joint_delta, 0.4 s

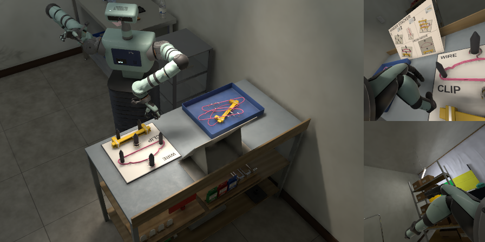R joints 26 133 24 140 -164 66 -24, 407 -180 1411, 80 60 -6, 54 -67 51, 81, tips 13 -10 103, 18 89 104, 3 90 105. L joints 109 58 -111 118 -138 107 -46, 466 236 959, 19 -7 -98, -12 -99 4, 19, tips 14 -16 91, 14 -59 92, 6 -37 62. Torso joints 251. Base. Camera 1881 590 2349, -71 -9 -69, -14 99 2

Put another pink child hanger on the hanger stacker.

R500501500500501501500500 L474648477537553564598491t501495500i501506499m500500499 B500500500
